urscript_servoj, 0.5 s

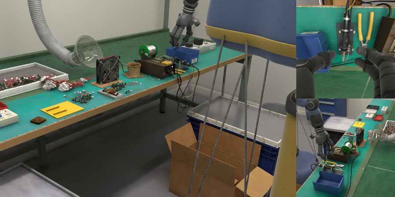R joints 89 61 -115 88 -53 -6 26, 809 -568 144, 22 0 -98, 0 100 0, 46, tips 0 -35 176, 15 33 178, -15 34 178. Torso joints 850. Camera -361 928 574, 63 -68 -37, -72 -69 4
servoj([1.5578, 1.0627, -2.0141, 1.5335, -0.9174, -0.1008, 0.4625])
rq_move(178)
set_thumb([0.000, -0.035, 0.176])
set_index([0.015, 0.033, 0.178])
set_middle([-0.015, 0.034, 0.178])
set_torso([0.850])

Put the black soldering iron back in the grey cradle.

servoj([1.5664, 1.0653, -2.0097, 1.5367, -0.9329, -0.0967, 0.4639])
rq_move(177)
set_middle([-0.015, 0.034, 0.177])
